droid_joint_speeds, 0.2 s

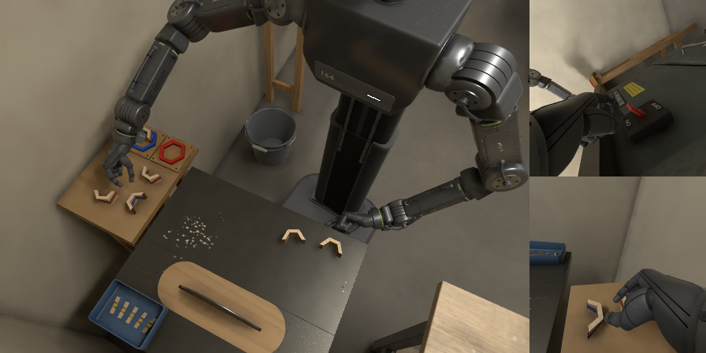R joints 13 65 -32 83 61 -23 47, 533 -440 984, 24 41 -88, 89 -45 4, 10, tips 13 24 105, 13 55 106, 5 37 62, -9 34 56, -18 33 50. L joints -17 36 -51 79 19 37 -87, 272 120 820, 96 -13 -26, 14 99 0, 0, tips 28 -65 79, 24 -92 102, 4 -33 53, -8 -31 49, -19 -31 46. Torso joints 913. Base. Camera 691 181 1878, -39 -30 -87, -58 81 -2

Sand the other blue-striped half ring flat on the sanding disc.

[0.35, -0.24, -0.17, -0.38, 0.72, -0.06, -0.92, 0.88, 0.000, 0.000, 0.000, 0.000, 0.000, 0.000, 0.000, 0.000, 0.000, 0.000, 0.000, 0.000, 0.000, 0.000, 0.000, 0.00, 0.00, 0.00, 0.00, 0.00, 0.00, 0.00, 1.00, 0.000, 0.000, 0.000, 0.000, 0.000, 0.000, 0.000, 0.000, 0.000, 0.000, 0.000, 0.000, 0.000, 0.000, 0.000, 0.000, 0.000, 0.000, 0.00]
